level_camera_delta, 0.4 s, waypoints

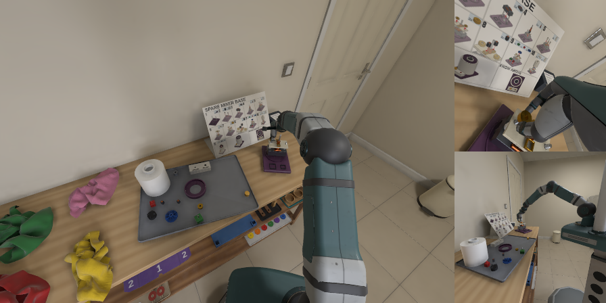R 245 631 723, -1 100 2, 11 -2 99, 9, tips 16 30 124, 15 64 125, 6 44 64. Base. Camera 780, 0 71 70, 100 0 0

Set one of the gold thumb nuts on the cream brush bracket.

R500509500500500500491t500509498i501492497m500500500 B500500500
